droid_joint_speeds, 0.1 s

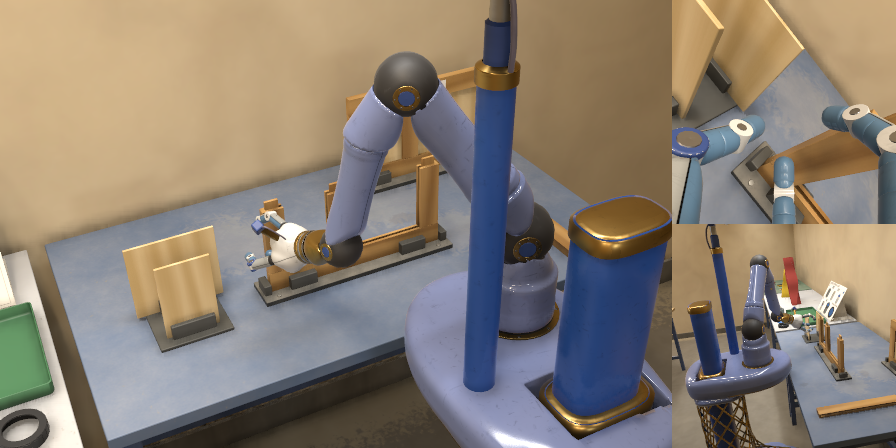R joints -68 28 -7 139 47 -52 72, 416 342 158, 85 31 -43, 41 -90 16, 47, tips 0 -26 147, 37 21 147, -23 13 147. Torso joints 592. Base. Camera -905 756 1106, 77 -33 -55, -43 -90 -5

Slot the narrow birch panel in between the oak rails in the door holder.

[0.19, -0.46, -0.08, -0.33, -0.28, 1.42, -0.78, 0.72, 0.000, 0.013, -0.010, -0.059, -0.033, -0.009, 0.010, -0.011, -0.010, 0.000, 0.000, 0.000, 0.00]
